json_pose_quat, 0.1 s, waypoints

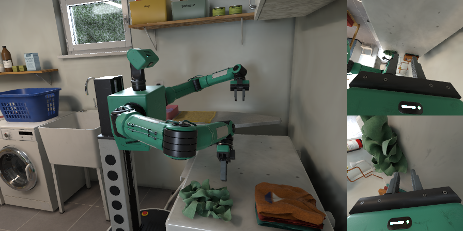R 499 -293 47, 0 -62 -79, 7 79 -61, 28. L 573 268 255, -1 -71 -71, 100 -1 -1, 33. Base. Camera 535 -1165 551, -24 93 -26, 97 24 -6
{"right": {"position": [0.499, -0.293, 0.047], "rotation": [0.010, 0.032, 0.945, -0.326], "gripper": 0.028}, "left": {"position": [0.573, 0.268, 0.255], "rotation": [0.268, 0.655, 0.652, -0.273], "gripper": 0.033}, "base": [0.000, 0.000, 0.000]}

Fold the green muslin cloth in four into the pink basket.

{"right": {"position": [0.498, -0.296, 0.037], "rotation": [0.008, 0.016, 0.925, -0.379]}, "left": {"position": [0.572, 0.269, 0.254], "rotation": [0.265, 0.657, 0.653, -0.269]}, "base": [0.000, 0.000, -0.001]}
